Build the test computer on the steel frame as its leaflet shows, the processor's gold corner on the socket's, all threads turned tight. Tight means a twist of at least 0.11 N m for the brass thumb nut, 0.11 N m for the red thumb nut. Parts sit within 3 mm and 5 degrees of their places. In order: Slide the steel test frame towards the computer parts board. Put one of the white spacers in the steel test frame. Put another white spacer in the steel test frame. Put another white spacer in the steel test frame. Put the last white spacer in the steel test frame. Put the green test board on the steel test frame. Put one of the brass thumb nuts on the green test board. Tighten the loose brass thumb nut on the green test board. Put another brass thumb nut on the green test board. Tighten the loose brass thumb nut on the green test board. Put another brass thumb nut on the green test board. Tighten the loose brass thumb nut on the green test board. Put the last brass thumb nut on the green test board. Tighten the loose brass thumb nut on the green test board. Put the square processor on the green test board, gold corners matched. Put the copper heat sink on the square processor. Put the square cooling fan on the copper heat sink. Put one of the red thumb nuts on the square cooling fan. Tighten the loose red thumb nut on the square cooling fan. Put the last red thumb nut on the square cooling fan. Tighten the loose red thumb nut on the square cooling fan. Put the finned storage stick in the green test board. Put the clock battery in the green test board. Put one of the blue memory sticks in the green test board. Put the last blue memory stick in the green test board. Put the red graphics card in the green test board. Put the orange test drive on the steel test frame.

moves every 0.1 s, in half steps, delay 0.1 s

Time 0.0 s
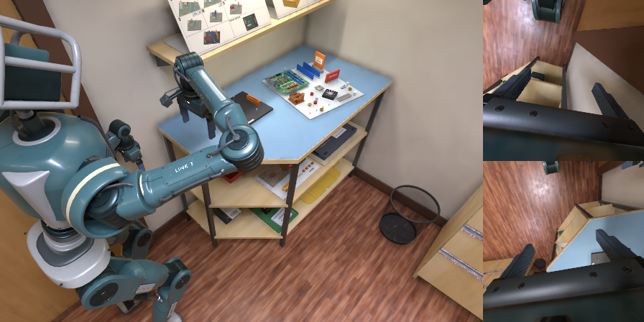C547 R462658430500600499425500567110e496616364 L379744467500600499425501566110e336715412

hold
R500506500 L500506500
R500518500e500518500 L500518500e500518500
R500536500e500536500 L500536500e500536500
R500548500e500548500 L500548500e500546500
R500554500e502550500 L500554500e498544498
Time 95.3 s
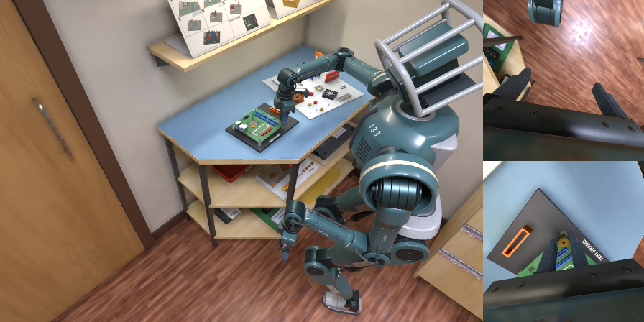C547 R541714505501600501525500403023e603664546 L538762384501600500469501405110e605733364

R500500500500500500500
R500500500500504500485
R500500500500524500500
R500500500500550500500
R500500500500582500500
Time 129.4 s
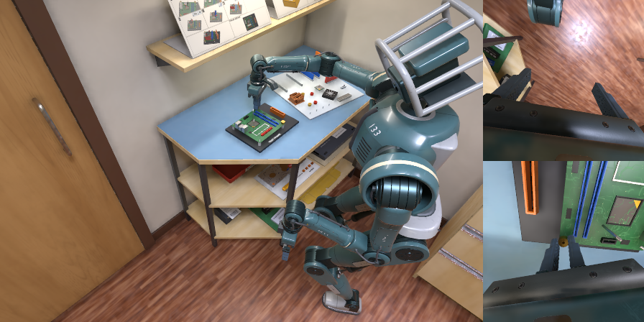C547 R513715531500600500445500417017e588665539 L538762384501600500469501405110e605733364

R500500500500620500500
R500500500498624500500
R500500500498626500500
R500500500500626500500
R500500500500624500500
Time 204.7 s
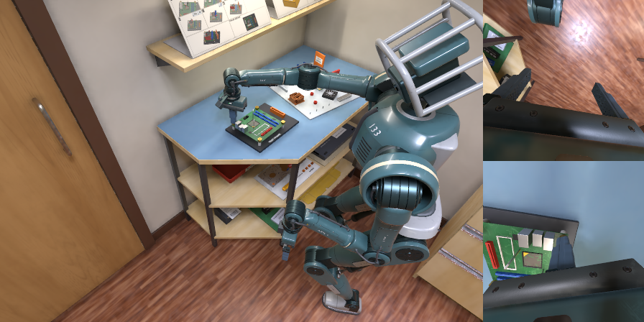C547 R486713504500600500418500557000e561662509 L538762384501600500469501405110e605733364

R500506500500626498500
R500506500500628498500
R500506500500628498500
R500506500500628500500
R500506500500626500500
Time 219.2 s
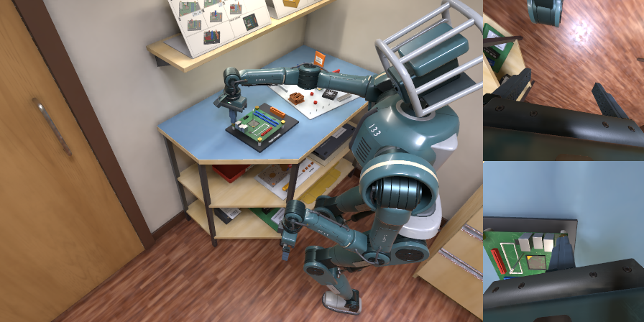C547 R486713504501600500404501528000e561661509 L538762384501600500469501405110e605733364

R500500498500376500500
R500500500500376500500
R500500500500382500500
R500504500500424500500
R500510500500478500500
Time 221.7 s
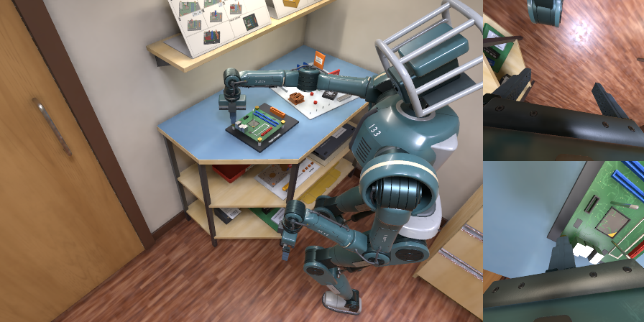C547 R486714504500600500597500476000e561664509 L538762384501600500469501405110e605733364

R500506500498628498500
R500506500500620500500e500514496
R502506500500578500500
R502506500500532498500
hold
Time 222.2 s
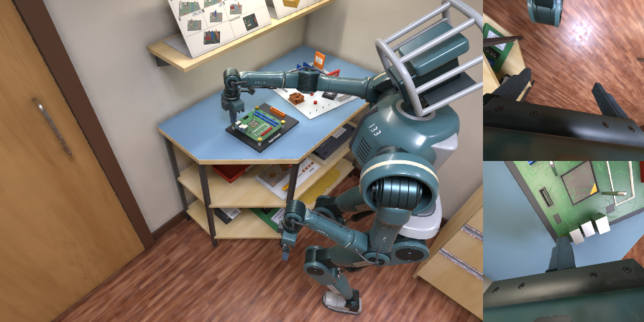C547 R486714504500600500552500414000e561665508 L538762384501600500469501405110e605733364

hold
R502500500
R502496500500494500500
R500494500500460500500
R500496500500420500500
R500500500498400500500
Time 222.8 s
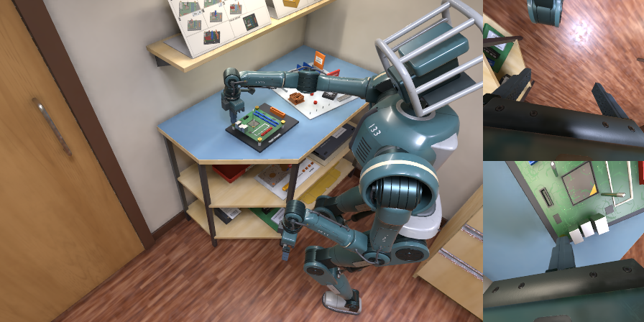C547 R486713504501600500560500420000e561665508 L538762384501600500469501405110e605733364

R500502500498402500500
R500504502500438500500
R500508500500482500500
R500508500500538500500
R500506500500580500500
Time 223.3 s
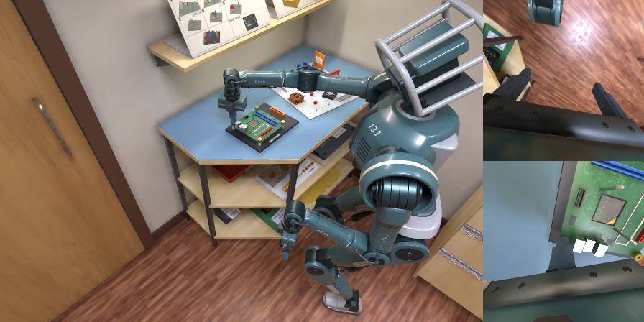C547 R486714504501600499595499470000e561664508 L538762384501600500469501405110e605733364

R500506500500600500500
R500506500500598500500
R500506500500566498500
hold
hold
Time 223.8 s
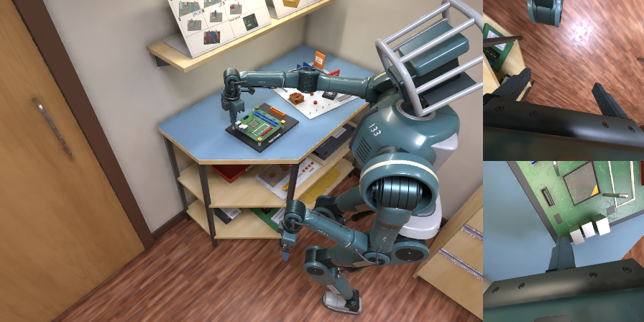C547 R486714504501600500552499415000e561665508 L538762384501600500469501405110e605733364

hold
R500500500
R500494500500494500500
R500492498500460500500
R502494500500420500500
R500498500500400500500
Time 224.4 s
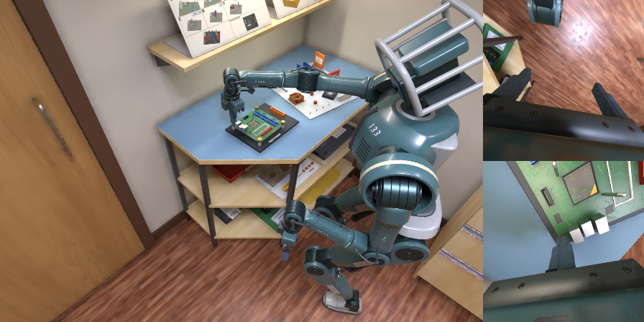C547 R486713504501600500566499425000e561664508 L538762384501600500469501405110e605733364

R500500500500394500500
R500500500498394500500
R500500500498394502500
R500500500500394502500
R500500500500394500500
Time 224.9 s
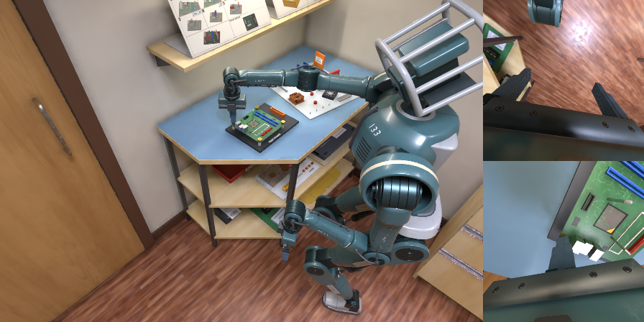C547 R486713504500600499600500510000e561663509 L538762384501600500469501405110e605733364

R500500500500394500500
R500500500500394500500
R500500500500394502500
R500500500500400502500
R500500500500436500500
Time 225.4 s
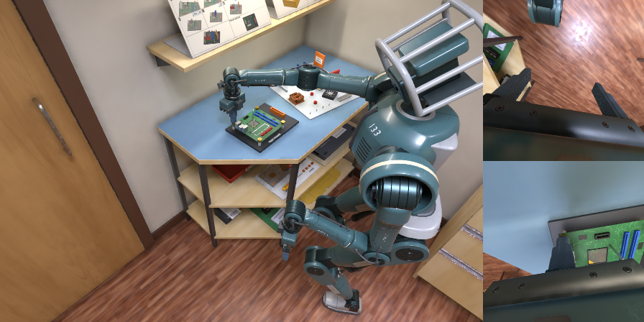C547 R486713504500600500550500586000e561662509 L538762384501600500469501405110e605733364

R500500500500474500524
hold
hold
hold
hold
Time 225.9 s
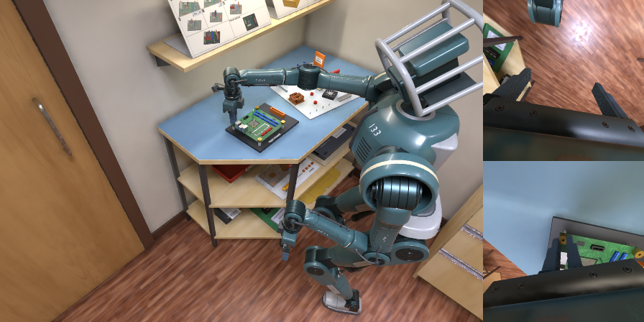C547 R486713504500600500532500595021e561662509 L538762384501600500469501405110e605733364

hold
R500502500
R500508500
R500514500
R500512500
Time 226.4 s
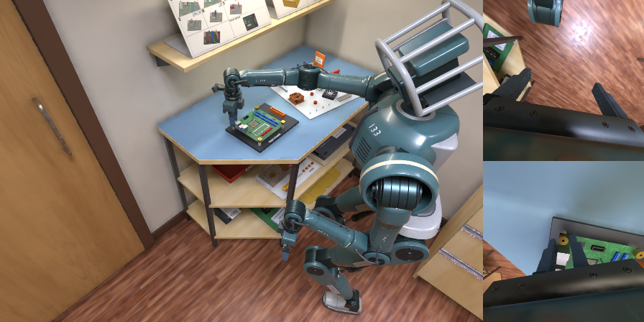C547 R487714504500600500532500595024e561663509 L538762384501600500469501405110e605733364

hold
hold
hold
R500500500500500500485
hold
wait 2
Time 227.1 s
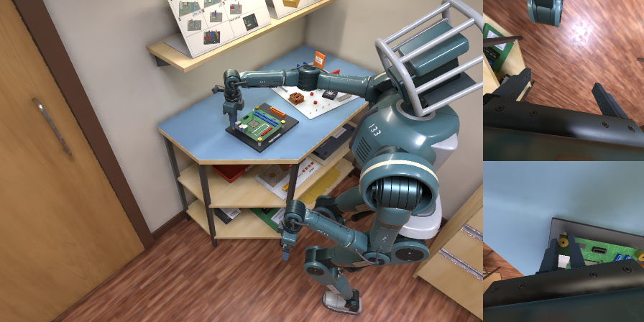C547 R486715504500600500532500595016e561663509 L538762384501600500469501405110e605733364

hold
hold
R500500500500510500500
R500500500500530500500
R500500500500544500500
R500500500500550500500
